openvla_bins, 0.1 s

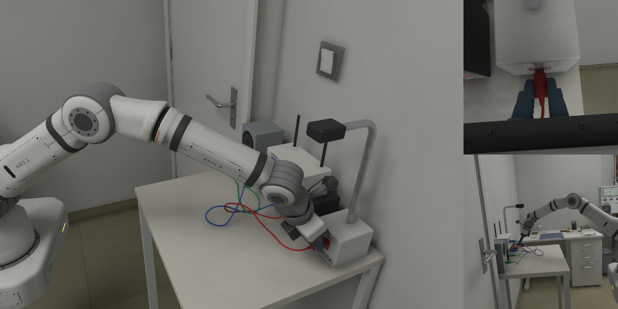R 191 201 793, 43 66 62, 44 45 -78, 16. Camera 605, 4 -87 -48

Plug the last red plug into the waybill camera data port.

131 127 129 128 128 128 0
